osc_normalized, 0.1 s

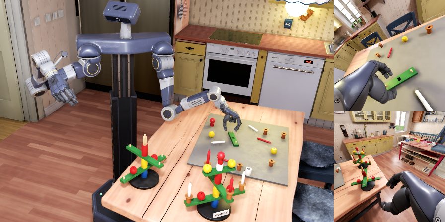R 460 -302 363, 0 58 -82, 100 0 0, 46, tips 15 16 125, 23 77 126, 6 78 126, -10 40 66, -21 39 59. L 389 544 74, 8 -2 -100, -18 -98 0, 40, tips 15 -19 124, 24 -74 125, 6 -75 125, -10 -40 66, -22 -39 60. Base. Camera 1934 -281 1063, -85 24 -46, 25 97 4

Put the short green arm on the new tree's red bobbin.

[0.000, 0.000, 0.000, 0.000, 0.000, 0.000, 0.04, 0.000, 0.000, 0.000, 0.000, 0.000, 0.000, 0.000, 0.000, 0.000, 0.000, 0.000, 0.000, 0.000, 0.000, 0.000, -0.007, 0.018, -0.023, 0.000, 0.000, 0.000, 0.16, 0.000, 0.000, 0.000, 0.000, 0.000, 0.000, 0.000, 0.000, 0.000, 0.000, 0.000, 0.000, 0.000, 0.000, 0.000, 0.000, 0.000, 0.000]
